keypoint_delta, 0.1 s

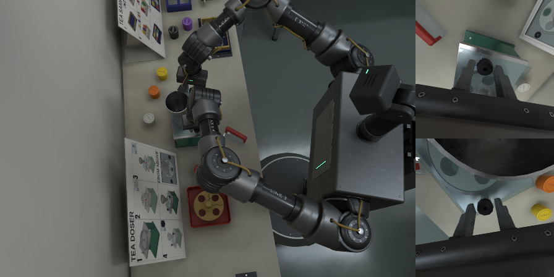R -79 1149 601, -4 100 -6, -98 -3 18, 35. L -59 1149 437, -6 100 6, -98 -5 -19, 35. Camera 2114, -1 95 33, 100 2 0

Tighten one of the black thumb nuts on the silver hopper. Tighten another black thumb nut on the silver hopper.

R500500500 L500501500504500501495500499
